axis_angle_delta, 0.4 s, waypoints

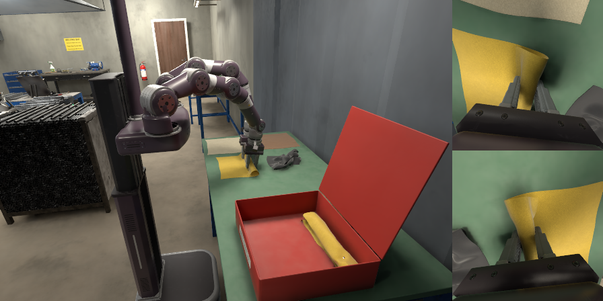R 446 76 23, -14 0 -99, -99 1 14, 31. L 447 194 24, -13 0 -99, 99 0 -13, 31. Base. Camera 187 -1088 631, 10 91 -40, 99 -13 -4

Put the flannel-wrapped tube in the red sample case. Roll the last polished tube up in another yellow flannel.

right position: -0.6 -0.1 0.7; rotation: -0.01 -1.00 0.02 8.6; gripper: 2.1
left position: -0.7 0.0 0.7; rotation: -0.03 -1.00 0.01 8.4; gripper: 2.2
